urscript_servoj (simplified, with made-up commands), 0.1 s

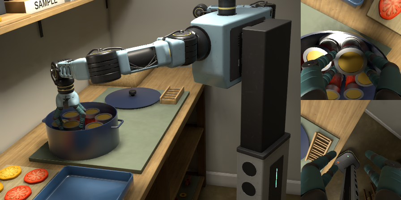R joints 75 77 -74 103 -93 92 -32, 449 -391 210, 0 0 -100, -55 -84 0, 60, tips 18 -38 131, 19 38 131, -19 39 131, -19 -38 131. L joints 91 77 -104 93 90 -77 -114, 457 438 143, 1 -1 -100, 65 76 0, 53, tips 19 35 130, 19 -35 131, -19 -35 131, -19 34 131. Torso joints 800. Base. Camera -730 1251 777, 64 -68 -37, -74 -67 -6
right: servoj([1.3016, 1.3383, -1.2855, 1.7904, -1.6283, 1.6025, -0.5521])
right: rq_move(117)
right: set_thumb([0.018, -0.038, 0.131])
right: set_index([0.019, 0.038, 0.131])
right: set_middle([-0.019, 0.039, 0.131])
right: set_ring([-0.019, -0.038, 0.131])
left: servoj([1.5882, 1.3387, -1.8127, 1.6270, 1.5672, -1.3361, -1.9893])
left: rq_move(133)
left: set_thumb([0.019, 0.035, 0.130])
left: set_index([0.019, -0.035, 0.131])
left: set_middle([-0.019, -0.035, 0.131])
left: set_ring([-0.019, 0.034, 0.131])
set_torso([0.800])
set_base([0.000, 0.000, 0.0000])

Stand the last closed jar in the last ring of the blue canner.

right: servoj([1.3011, 1.3399, -1.2856, 1.7914, -1.6279, 1.6017, -0.5525])
right: rq_move(118)
left: servoj([1.5519, 1.3293, -1.8237, 1.6177, 1.5568, -1.2866, -1.9860])
left: rq_move(167)
left: set_thumb([0.018, 0.009, 0.123])
left: set_index([0.019, 0.006, 0.115])
left: set_middle([-0.019, 0.006, 0.116])
left: set_ring([-0.019, -0.005, 0.116])
